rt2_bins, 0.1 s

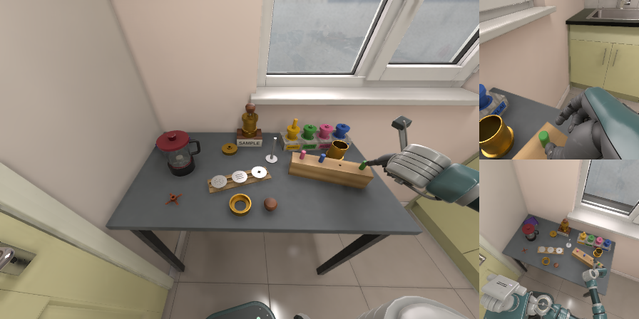R 396 -551 133, 64 -7 -77, -11 -99 0, 16, tips 15 25 124, 15 69 125, 6 43 74, -10 40 66, -21 39 59. Base. Head -13 44. Camera 130 -24 516, 70 -16 -70, -22 -97 0

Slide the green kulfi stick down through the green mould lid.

0 133 127 122 128 128 128 213 128 128 128 128 127 128 128 128 128 128 128 128 128 128 128 128 128 128 128 128
